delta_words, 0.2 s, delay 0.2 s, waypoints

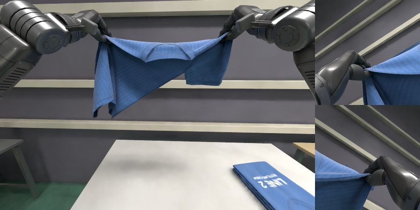R 234 -108 463, -12 35 93, -5 -94 34, 0, tips 13 43 124, 22 50 125, 3 51 127, -12 47 122, -28 49 109. L -185 -107 484, 21 35 91, -8 94 -34, 0, tips 17 -41 125, 22 -55 127, 2 -49 126, -12 -47 122, -27 -48 109. Base. Head 3 17. Camera 723, 0 30 95, 100 0 0

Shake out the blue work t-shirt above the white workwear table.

R up 4 near 6 tipnear 1t508539476i495475486m502484491l500500500 L up 2 near 6 tipaway 0t504457474i496530485m504512493r500500500l500499500 B500500500 E500498
